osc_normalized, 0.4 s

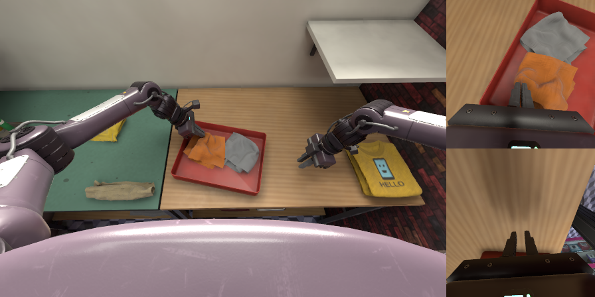R 421 -301 61, -2 31 -95, -100 0 2, 16. L 564 92 54, 8 -51 -86, -99 -14 -1, 3. Base. Head 0 60. Camera 123 -1 682, 50 0 -86, 0 -100 0

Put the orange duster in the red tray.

[0.002, -0.001, -0.001, 0.000, 0.000, 0.000, 0.70, 0.110, 0.019, -0.115, -0.003, 0.022, -0.006, 0.99, 0.000, 0.000, 0.000, 0.000, 0.000]
